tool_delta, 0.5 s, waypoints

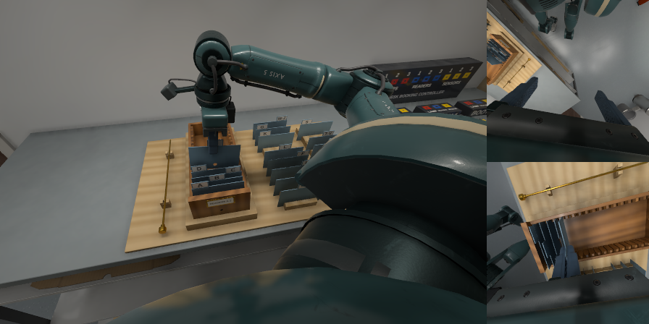R -73 324 381, -10 99 -2, -19 0 98, 1. L -318 -15 -8, 0 100 0, -69 0 -72, 110. Base. Head -46 44. Camera 498, 0 70 72, 100 0 0

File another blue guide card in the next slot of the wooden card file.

R495500533500498499499 L500500500 B500500500
